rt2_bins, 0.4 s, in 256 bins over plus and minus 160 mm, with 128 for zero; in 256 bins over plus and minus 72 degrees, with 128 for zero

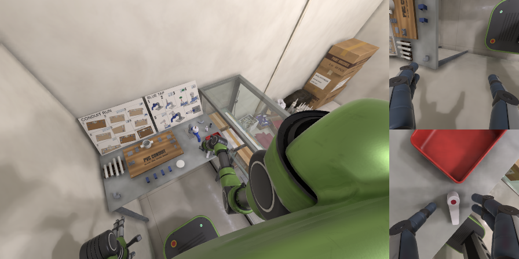R 494 -375 24, 10 -20 -98, -72 -69 7, 66, tips 0 -42 145, 12 40 146, -12 41 147. L 243 220 194, 43 0 -90, -90 0 -43, 126, tips 0 75 145, 12 -74 147, -12 -74 147. Camera 96 -36 983, 52 -29 -80, -48 -88 0

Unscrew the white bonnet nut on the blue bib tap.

0 128 128 142 128 128 128 114 128 128 128 128 128 128 128 128 128 128 128 128 128 128 128 0 128 128 128 128 128 128 128 128 128
